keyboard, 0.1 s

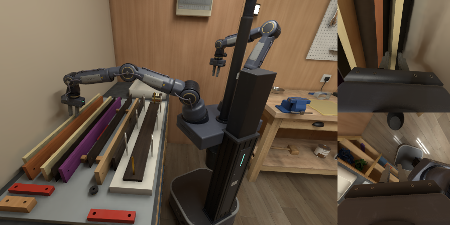R 383 319 1260, -1 100 0, 72 0 -69, 21. L -549 491 847, -20 98 1, -98 -20 4, 24. Base. Camera 590, 2 47 88, 100 -4 0

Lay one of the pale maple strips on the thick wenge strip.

L> f2 x24
